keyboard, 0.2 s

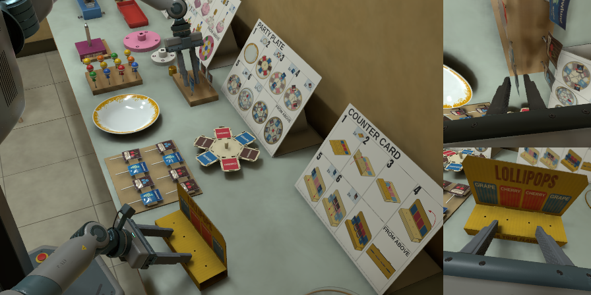R -124 1041 835, 68 60 43, 54 0 -84, 86. L -116 1008 1545, 17 91 -39, 92 0 39, 30. Base. Camera 1091, -1 65 76, 100 1 0

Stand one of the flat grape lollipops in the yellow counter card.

L> f1
